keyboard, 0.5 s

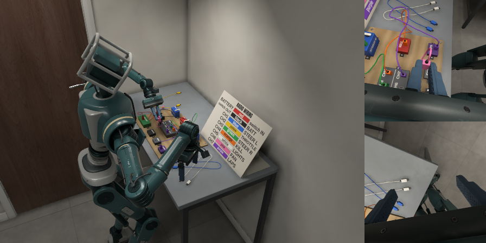R 23 903 945, -1 100 0, -48 0 -88, 110. L -140 953 1414, 34 68 -65, -91 5 -41, 13. Base. Camera 1109, 0 57 82, 100 1 0

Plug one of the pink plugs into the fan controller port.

L> a17 f76 s29 k4 j1 x13
